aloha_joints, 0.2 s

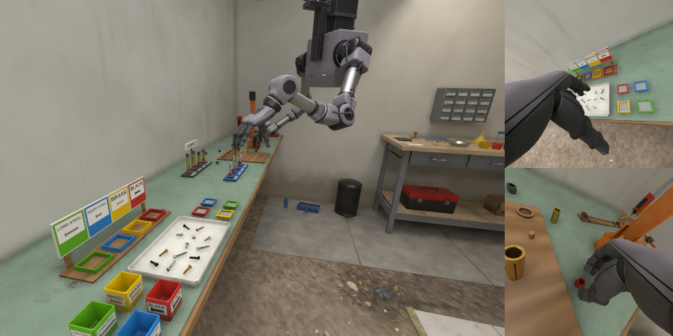R joints -31 32 89 -11 -59 103, 221 -571 32, 0 0 -100, 17 -99 0, 36, tips 15 21 125, 23 73 126, 5 72 126, -11 40 66, -27 38 59. L joints 25 25 91 25 -79 1, 593 425 283, 0 0 -100, -100 0 0, 96, tips 15 12 123, 26 -105 124, 5 -106 125, -16 -106 122, -40 -102 103. Torso joints 647. Base. Camera 854 1198 464, -31 -90 -31, -95 32 2
[0.429, 0.433, 1.594, 0.431, -1.375, 0.010, 1.00, 0.015, 0.012, 0.123, 0.026, -0.105, 0.124, 0.005, -0.106, 0.125, -0.016, -0.106, 0.122, -0.040, -0.102, 0.103, -0.538, 0.563, 1.556, -0.192, -1.037, 1.793, 0.37, 0.015, 0.021, 0.125, 0.023, 0.073, 0.126, 0.005, 0.072, 0.126, -0.011, 0.040, 0.066, -0.027, 0.038, 0.059, 0.647, 0.000, 0.000, 0.000]

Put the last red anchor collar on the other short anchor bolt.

[0.429, 0.434, 1.594, 0.432, -1.375, 0.010, 1.00, 0.015, 0.012, 0.123, 0.026, -0.105, 0.124, 0.005, -0.106, 0.125, -0.016, -0.106, 0.122, -0.040, -0.102, 0.103, -0.515, 0.542, 1.517, -0.208, -1.016, 1.785, 0.30, 0.015, 0.026, 0.125, 0.022, 0.068, 0.126, 0.005, 0.067, 0.126, -0.011, 0.040, 0.066, -0.027, 0.038, 0.059, 0.647, 0.000, 0.000, 0.000]
